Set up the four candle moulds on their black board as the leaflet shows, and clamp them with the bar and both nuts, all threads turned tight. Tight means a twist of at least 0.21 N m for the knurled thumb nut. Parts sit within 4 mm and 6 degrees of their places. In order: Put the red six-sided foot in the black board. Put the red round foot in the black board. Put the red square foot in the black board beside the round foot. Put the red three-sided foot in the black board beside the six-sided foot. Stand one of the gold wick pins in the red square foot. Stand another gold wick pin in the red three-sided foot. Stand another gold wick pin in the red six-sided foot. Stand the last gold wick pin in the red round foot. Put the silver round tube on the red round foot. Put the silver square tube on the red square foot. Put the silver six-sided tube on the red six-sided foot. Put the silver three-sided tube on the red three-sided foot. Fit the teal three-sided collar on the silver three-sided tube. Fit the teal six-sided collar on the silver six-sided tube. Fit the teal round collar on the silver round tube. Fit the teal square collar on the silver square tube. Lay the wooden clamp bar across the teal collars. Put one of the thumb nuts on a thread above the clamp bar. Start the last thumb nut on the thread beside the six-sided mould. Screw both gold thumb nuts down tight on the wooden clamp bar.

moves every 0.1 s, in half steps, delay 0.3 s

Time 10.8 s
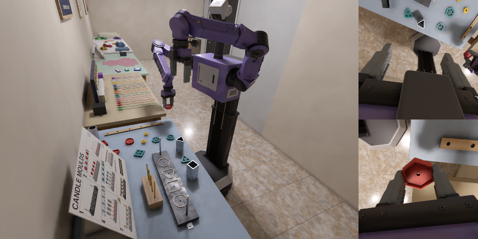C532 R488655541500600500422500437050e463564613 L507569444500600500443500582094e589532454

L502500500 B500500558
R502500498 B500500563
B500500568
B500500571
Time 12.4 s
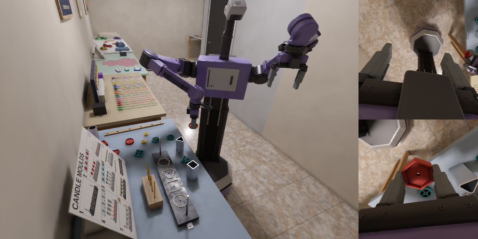C532 R532655479500600500494500400050e463564509 L618569428500600500401500513094e665532495

B500500580
B500500578
B500500574
B500500570
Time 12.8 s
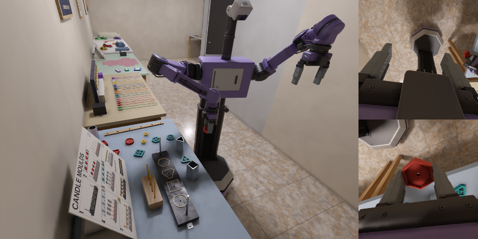C532 R554655470500600500519500402050e480564481 L649569441500600500401500488094e679533518

B500500565
B500500561
B500500556
B500500551
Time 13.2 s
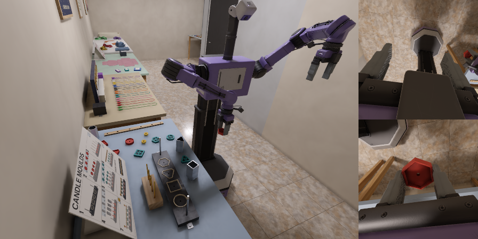C532 R575655466500600500540500408050e500564461 L674569460500600500406500467094e686533541

L498500498 B500500545
B500500539
B500500533
R498500498 B500500527
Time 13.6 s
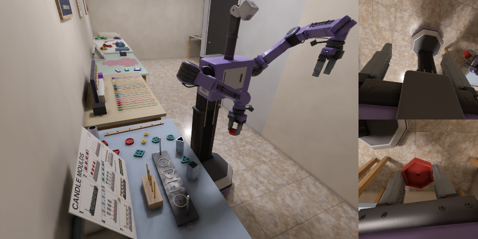C532 R591655467500600500555500417050e518564449 L690569477500600500413500451094e687533559

B500500520
B500500513
R498498500 L498500498 B500500507
B501500500
